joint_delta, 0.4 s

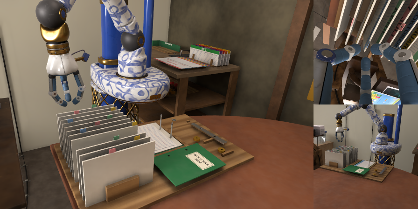R joints 70 34 24 92 -11 62 -38, 360 -372 236, 0 10 -100, 100 -9 -1, 20, tips 0 -18 146, 15 9 147, -16 9 147. Torso joints 549. Base. Camera 1071 -516 524, -77 51 -39, 53 84 6

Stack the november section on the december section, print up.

R480533487499451422478499i500500500m500500500 B500500500
